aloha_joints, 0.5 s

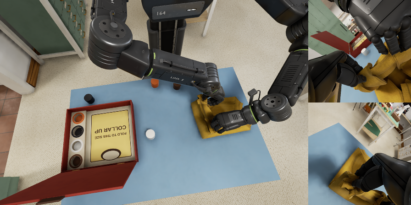R joints 96 7 -117 95 98 -38 -8, 414 96 928, -1 -20 -98, -2 98 -20, 3, tips 12 26 105, 18 41 105, 3 41 106, -11 39 102, -23 39 92. L joints 71 42 -89 82 125 -50 -70, 528 98 928, 0 -22 -98, -2 98 -22, 1, tips 12 -31 105, 18 -45 106, 2 -45 106, -11 -40 103, -23 -40 92. Torso joints 770. Base. Camera 672 -136 1529, -40 1 -91, 12 99 -4
[1.245, 0.738, -1.546, 1.437, 2.178, -0.873, -1.229, 0.02, 0.012, -0.031, 0.105, 0.018, -0.045, 0.106, 0.002, -0.045, 0.106, -0.011, -0.040, 0.103, -0.023, -0.040, 0.092, 1.677, 0.124, -2.042, 1.662, 1.715, -0.668, -0.137, 0.03, 0.012, 0.026, 0.105, 0.018, 0.041, 0.105, 0.003, 0.041, 0.106, -0.011, 0.039, 0.102, -0.023, 0.039, 0.092, 0.770, 0.000, 0.000, 0.000]

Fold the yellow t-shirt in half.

[1.207, 0.786, -1.507, 1.425, 2.216, -0.906, -1.302, 0.00, 0.017, -0.065, 0.086, 0.015, -0.023, 0.095, 0.004, -0.034, 0.100, -0.011, -0.038, 0.103, -0.023, -0.040, 0.092, 1.661, 0.039, -2.027, 1.582, 1.727, -0.704, -0.125, 0.00, 0.017, 0.063, 0.087, 0.015, 0.022, 0.095, 0.005, 0.029, 0.099, -0.011, 0.038, 0.102, -0.023, 0.039, 0.092, 0.770, 0.000, 0.000, 0.000]
